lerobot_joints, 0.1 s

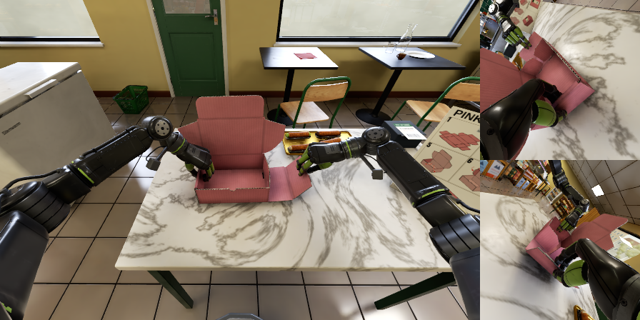R joints 55 41 -45 62 118 -80 -93, 551 -207 73, 17 42 -89, -12 91 40, 0, tips 15 38 124, 24 53 126, 6 51 124, -10 43 56, -22 42 50. L joints 67 36 -66 78 93 -72 -62, 543 142 50, 15 8 -99, 6 99 9, 8, tips 15 -38 124, 23 -64 124, 6 -58 125, -10 -43 56, -22 -42 51. Torso joints 375. Base. Camera 106 0 548, 72 1 -69, 1 -100 0
{"right_j1.pos": 54.6, "right_j2.pos": 40.8, "right_j3.pos": -44.9, "right_j4.pos": 62.4, "right_j5.pos": 118.2, "right_j6.pos": -79.6, "right_j7.pos": -93.0, "right_grip.pos": 0, "right_thumb_x.pos": 15.3, "right_thumb_y.pos": 38.5, "right_thumb_z.pos": 124.1, "right_index_x.pos": 24.2, "right_index_y.pos": 53.3, "right_index_z.pos": 125.5, "right_middle_x.pos": 5.5, "right_middle_y.pos": 50.8, "right_middle_z.pos": 123.8, "right_ring_x.pos": -10.4, "right_ring_y.pos": 43.2, "right_ring_z.pos": 55.6, "right_little_x.pos": -22.1, "right_little_y.pos": 41.9, "right_little_z.pos": 50.4, "left_j1.pos": 67.1, "left_j2.pos": 36.2, "left_j3.pos": -66.5, "left_j4.pos": 78.0, "left_j5.pos": 93.5, "left_j6.pos": -71.8, "left_j7.pos": -62.3, "left_grip.pos": 8, "left_thumb_x.pos": 14.8, "left_thumb_y.pos": -38.3, "left_thumb_z.pos": 124.4, "left_index_x.pos": 23.1, "left_index_y.pos": -64.0, "left_index_z.pos": 124.2, "left_middle_x.pos": 5.8, "left_middle_y.pos": -57.8, "left_middle_z.pos": 125.1, "left_ring_x.pos": -10.5, "left_ring_y.pos": -43.0, "left_ring_z.pos": 56.0, "left_little_x.pos": -21.9, "left_little_y.pos": -41.8, "left_little_z.pos": 51.3, "t1.pos": 374.8, "forward.pos": 0.0, "left.pos": 0.0, "turn_left.pos": 0.0}

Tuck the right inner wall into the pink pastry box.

{"right_j1.pos": 60.2, "right_j2.pos": 41.8, "right_j3.pos": -50.8, "right_j4.pos": 69.2, "right_j5.pos": 113.0, "right_j6.pos": -76.8, "right_j7.pos": -81.4, "right_grip.pos": 0, "right_thumb_x.pos": 17.2, "right_thumb_y.pos": 53.2, "right_thumb_z.pos": 118.2, "right_index_x.pos": 21.7, "right_index_y.pos": 43.7, "right_index_z.pos": 121.7, "right_middle_x.pos": 6.1, "right_middle_y.pos": 46.5, "right_middle_z.pos": 121.2, "right_ring_x.pos": -10.2, "right_ring_y.pos": 42.6, "right_ring_z.pos": 55.8, "right_little_x.pos": -21.4, "right_little_y.pos": 41.1, "right_little_z.pos": 51.1, "left_j1.pos": 67.1, "left_j2.pos": 36.1, "left_j3.pos": -66.5, "left_j4.pos": 78.0, "left_j5.pos": 93.4, "left_j6.pos": -71.7, "left_j7.pos": -62.3, "left_grip.pos": 0, "left_thumb_x.pos": 12.7, "left_thumb_y.pos": -45.8, "left_thumb_z.pos": 122.0, "left_index_x.pos": 23.1, "left_index_y.pos": -64.7, "left_index_z.pos": 125.0, "left_middle_x.pos": 5.6, "left_middle_y.pos": -50.5, "left_middle_z.pos": 122.0, "left_ring_x.pos": -10.7, "left_ring_y.pos": -43.3, "left_ring_z.pos": 55.7, "left_little_x.pos": -21.5, "left_little_y.pos": -41.8, "left_little_z.pos": 51.3, "t1.pos": 375.2, "forward.pos": 0.0, "left.pos": 0.1, "turn_left.pos": 0.0}
